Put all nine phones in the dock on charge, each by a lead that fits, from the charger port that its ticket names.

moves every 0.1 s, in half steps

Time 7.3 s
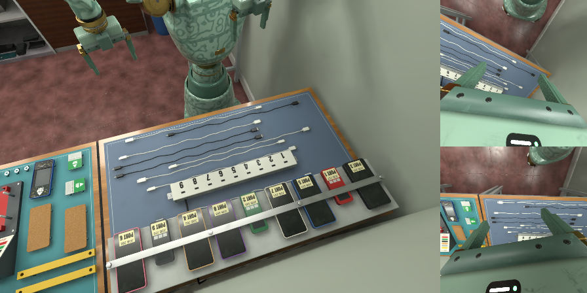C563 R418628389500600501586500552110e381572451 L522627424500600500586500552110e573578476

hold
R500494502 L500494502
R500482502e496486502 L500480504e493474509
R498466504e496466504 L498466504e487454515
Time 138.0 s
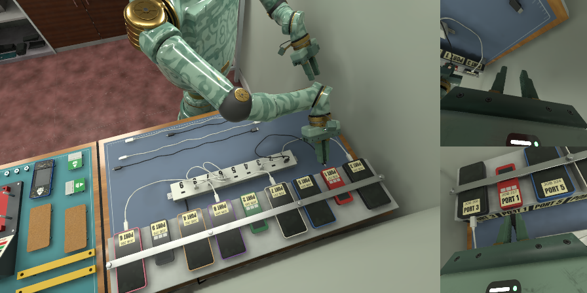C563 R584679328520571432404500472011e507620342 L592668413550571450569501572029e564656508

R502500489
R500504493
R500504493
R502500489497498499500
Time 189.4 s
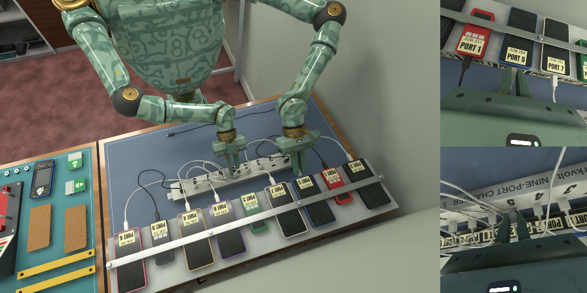C563 R511695324520569431596500528015e434628353 L562678316520571432404499471011e581608412

R503500505
R503490503
R502484501502500501500
R499486498 L505502491498500499500
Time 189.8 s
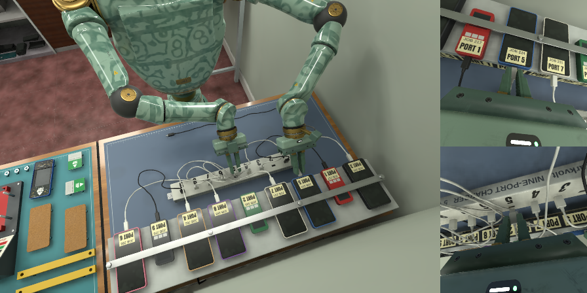C563 R511692325521571433596500529015e433627352 L562678316519571432404499472011e581608412

hold
R501500498
hold
hold
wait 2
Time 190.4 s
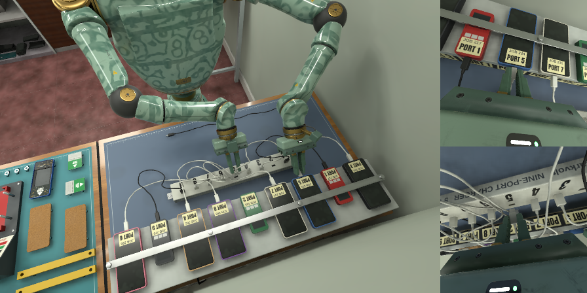C563 R511692325520571433596500529015e433627352 L562678315519570432404499472011e581608412

R502502499
hold
R501500498
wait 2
R500506500
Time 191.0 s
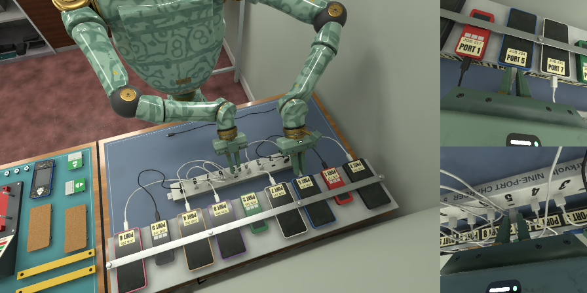C563 R511692325520571433596500529015e433627352 L562678315519570432404499472011e581608412

R500512500
R500516500
R501514498
R501510496
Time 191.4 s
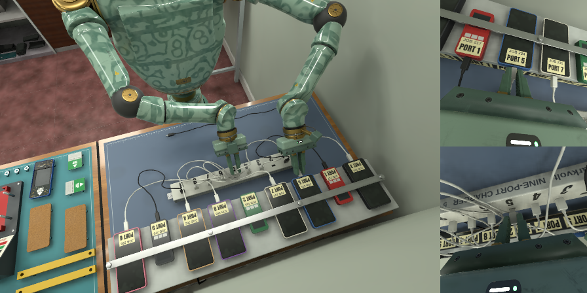C563 R511695325520571433596500529015e433628353 L562678315519570432404499472011e581608412

R501506496
R501510496
R501516498502500501500
R501514498
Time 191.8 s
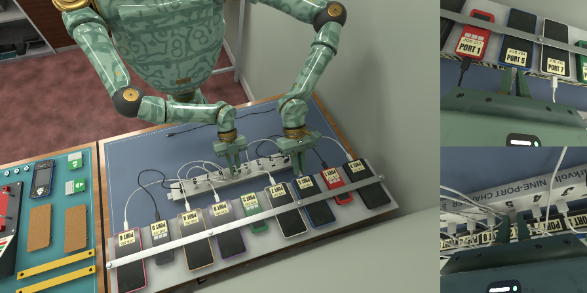C563 R511696325520571432596500529015e434629353 L562678315519570432404499472011e581608411

hold
hold
R501518496e504498501 L503502490498500499500
R501522496504500499500 L505502485
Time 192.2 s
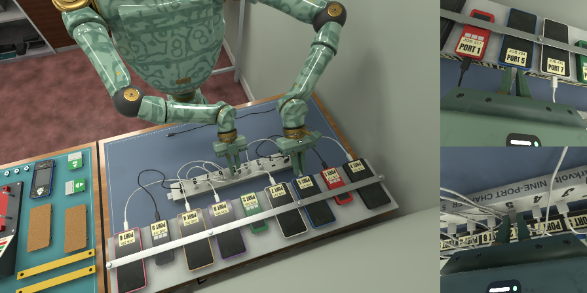C563 R511696325520571432596500529015e434628354 L562678315520570431404499472011e580608411

R501526496 L506502481496500499500
R501530496 L506502479
R501528496508498502500 L508502479
hold
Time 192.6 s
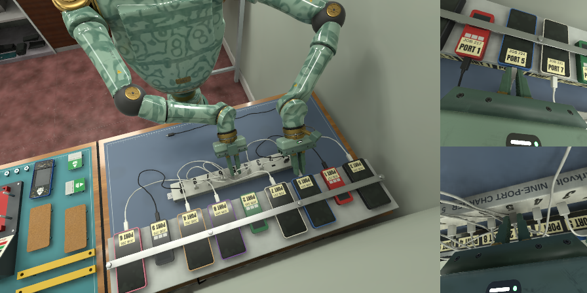C563 R511697325520570432596500529015e435629354 L562678315520570431404499472011e580608411

hold
R501510498504500499500 L505500491500500500500
R500500500502500499500 L501498502502500501500
R500496500 L499498504
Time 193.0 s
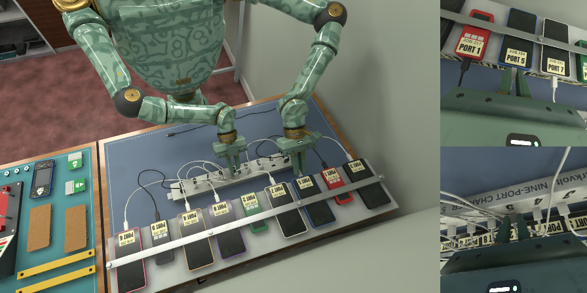C563 R511697325521571433596500529015e434629353 L562678315519571432404499472011e581608412

hold
R501496498498500499500
hold
R500496500498500499514 L499498502500500500514
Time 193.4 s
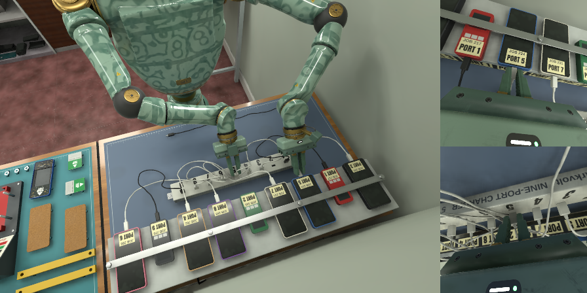C563 R511697325520572433596500529015e434629353 L562678315519571432404499472011e581608412

hold
R500498500
L499500502
R498494506 L499498504
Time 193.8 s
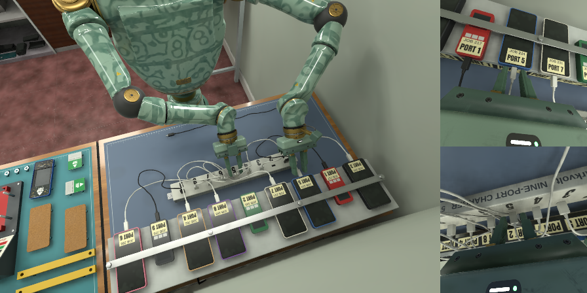C563 R511697324521571433596500529029e434629353 L562677316519571432404499472025e581608412

R491466531 L494480519
R482436555501498502500e482474478 L485464535
R475422557505496506500e479464473 L470466537500496500500
R471424543508494509500e476462474 L460478530500492500500
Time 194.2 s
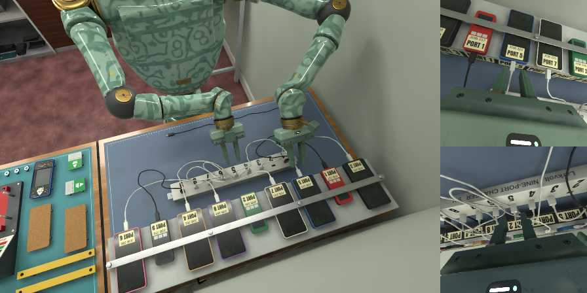C563 R508685334521572434595501531029e430624349 L559672322520571432404499471025e583605416

R456436522511492514500e467460471 L455486526500490500500
R444448506512490516500e455458468 L451486525500490500500
R428464489514490517500 L447490524500488500500
R413476476515490519500 L444492521500486500500
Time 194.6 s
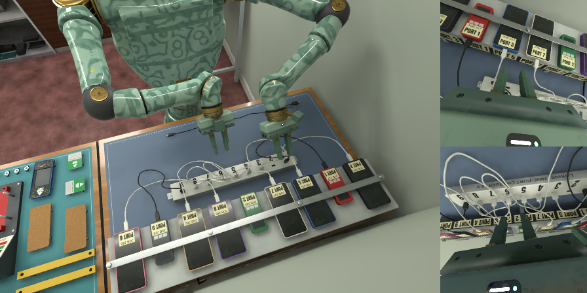C563 R496674336517580442592508538029e420616342 L548669327525570434407499463025e582606413

R404486465515488519500 L442496518500484500500
R399492462516488517500 L439500517500482500500
R397492459516488517500 L438502519502482499500e460508446
R395492461515488519500 L438500519501482498500
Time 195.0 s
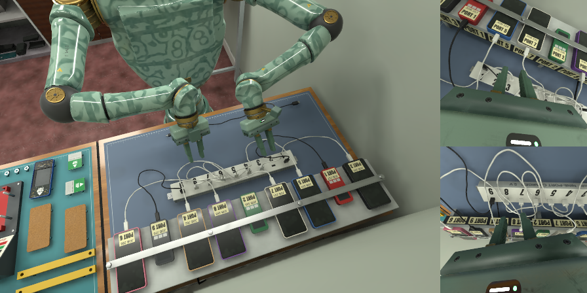C563 R475671327511587453586515548029e399610338 L535669331534571438413499451025e575609403

R395494461515488519500 L439498517500482500500
R397494461515488519500 L439500517500482500500
R397492459515488519500 L440500520500482500500
R404492463514490517500 L442500518500482500500
